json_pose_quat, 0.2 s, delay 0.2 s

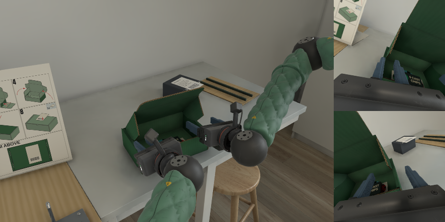R 684 -15 95, 92 -31 -23, -34 -93 -11, 80. L 741 177 94, 94 -25 -23, -23 -97 11, 24. Base. Camera 270 556 567, 60 -61 -52, -71 -70 0
{"right": {"position": [0.684, -0.015, 0.095], "rotation": [0.065, 0.766, -0.168, 0.617], "gripper": 0.080}, "left": {"position": [0.741, 0.177, 0.094], "rotation": [0.113, 0.782, -0.056, 0.610], "gripper": 0.024}, "base": [0.000, 0.000, 0.000]}

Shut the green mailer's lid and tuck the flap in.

{"right": {"position": [0.661, -0.010, 0.100], "rotation": [0.067, 0.768, -0.164, 0.616]}, "left": {"position": [0.716, 0.183, 0.101], "rotation": [0.112, 0.784, -0.057, 0.608]}}
